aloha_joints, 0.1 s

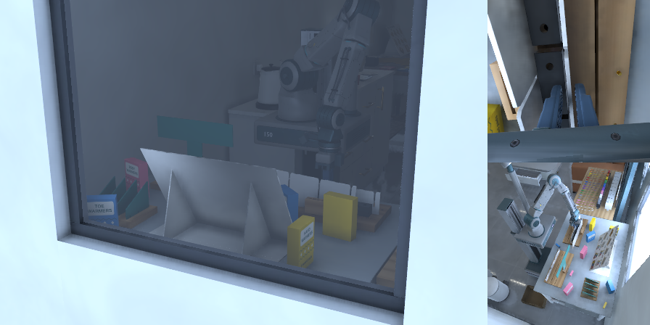R joints -66 47 -33 125 63 26 71, 376 241 866, 0 -1 -100, -100 -1 0, 15. Torso joints 611. Base. Camera 2128 885 1507, -84 -45 -29, -47 88 -1
[-1.148, 0.827, -0.575, 2.187, 1.106, 0.457, 1.236, 0.13, 0.611, 0.000, 0.000, 0.000]

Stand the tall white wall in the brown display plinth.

[-1.203, 0.752, -0.663, 2.212, 1.001, 0.515, 1.294, 0.13, 0.612, 0.000, 0.000, 0.000]
